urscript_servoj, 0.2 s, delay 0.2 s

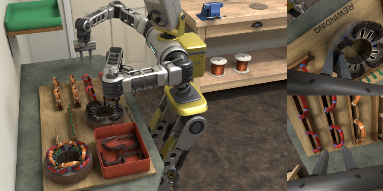R joints 108 64 -102 111 -81 91 -44, 405 -284 172, 0 0 -100, 100 2 0, 32. L joints 88 9 -91 116 84 -98 63, 307 -6 115, 11 12 -99, 69 71 17, 11. Torso joints 400. Base. Camera 509 1409 1028, -20 -81 -54, -97 25 -1
servoj([1.8834, 1.1115, -1.7876, 1.9457, -1.4213, 1.5825, -0.7724]) # right
rq_move(180) # right
servoj([1.5440, 0.1618, -1.5920, 2.0252, 1.4599, -1.7091, 1.0910]) # left
rq_move(230) # left
set_torso([0.400])
set_base([0.000, 0.000, 0.0000])

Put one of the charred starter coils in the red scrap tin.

servoj([1.8877, 1.1088, -1.7774, 1.9436, -1.4146, 1.5950, -0.7705]) # right
servoj([1.6833, 0.2664, -1.5588, 2.1064, 1.6055, -1.6995, 1.0668]) # left
rq_move(255) # left
set_torso([0.395])
set_base([0.000, 0.000, 0.0002])
